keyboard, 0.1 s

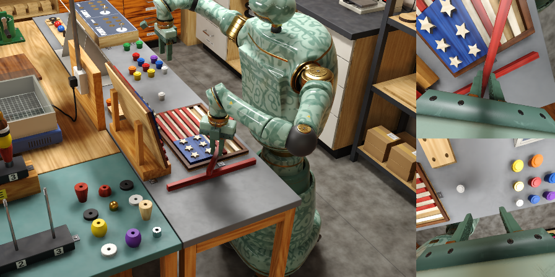R -142 941 1936, 0 100 0, -47 0 89, 60. L 61 1029 1402, 0 100 3, 97 1 -26, 15. Base. Camera 1101, 2 57 82, 100 -3 0

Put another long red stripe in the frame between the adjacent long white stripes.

L> d2 w14 q4 x15
